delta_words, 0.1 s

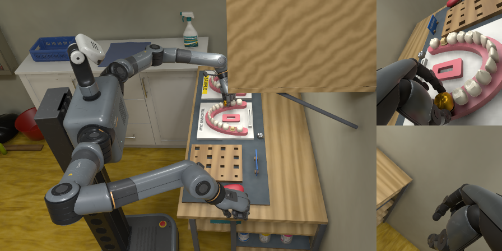R 59 940 580, 0 100 -1, 100 0 1, 13, tips 17 26 123, 25 66 125, 6 44 75, -13 40 67. L 99 1201 1436, 0 100 -1, -44 1 90, 15, tips 16 -24 123, 25 -66 125, 6 -45 63, -14 -43 56. Camera 1270, -7 69 72, 100 9 0

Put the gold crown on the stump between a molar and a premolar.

R right 0 tipaway 0 open 1t500499500i500500500m500499500r500500500 L down 9 away 1 tipaway 0 close 14t503484496i499515495m500500500r500500500
